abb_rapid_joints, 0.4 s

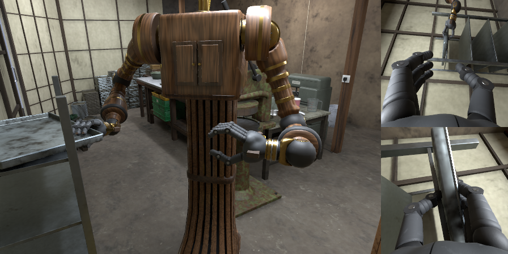R joints -48 44 119 56 40 -22, 413 -369 1125, 97 10 22, -22 -3 98, 0, tips 0 -12 142, 23 6 143, 0 4 144, -23 6 143. L joints -1 21 102 -67 89 100, 419 119 1138, -7 -100 2, 0 -2 -100, 46, tips 0 32 145, 23 -31 147, 0 -31 146, -23 -31 146. Torso joints 924. Camera 1093 245 1426, -91 -27 -33, -28 96 -3
T_ROB_R: MoveAbsJ [-47.6,44.3,118.8,55.8,40.4,-22.4], vmax, fine, tool0;
T_ROB_R: g_MoveTo 0.0;
T_ROB_R: Set_thumb [0.0,-11.7,141.8];
T_ROB_R: Set_index [23.0,6.5,143.5];
T_ROB_R: Set_middle [0.0,4.3,144.4];
T_ROB_R: Set_ring [-23.0,6.1,143.2];
T_ROB_L: MoveAbsJ [-1.2,21.4,102.4,-67.4,89.4,100.1], vmax, fine, tool0;
T_ROB_L: g_MoveTo 45.7;
T_ROB_L: Set_thumb [0.0,32.3,144.8];
T_ROB_L: Set_index [23.0,-31.0,146.8];
T_ROB_L: Set_middle [0.0,-31.0,146.5];
T_ROB_L: Set_ring [-23.0,-31.3,146.4];
Set_torso [924.1];

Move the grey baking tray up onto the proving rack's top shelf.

T_ROB_R: MoveAbsJ [-40.7,25.5,122.7,62.2,28.3,-42.8], vmax, fine, tool0;
T_ROB_R: Set_thumb [0.0,13.4,126.5];
T_ROB_R: Set_index [23.0,-7.1,137.7];
T_ROB_R: Set_middle [0.0,-4.6,140.8];
T_ROB_R: Set_ring [-23.0,1.7,141.8];
T_ROB_L: MoveAbsJ [-1.2,21.4,102.3,-67.4,89.4,100.0], vmax, fine, tool0;
T_ROB_L: g_MoveTo 45.8;
T_ROB_L: Set_thumb [0.0,32.5,144.6];
T_ROB_L: Set_index [23.0,-30.2,146.4];
T_ROB_L: Set_middle [0.0,-31.2,146.4];
T_ROB_L: Set_ring [-23.0,-31.4,146.3];
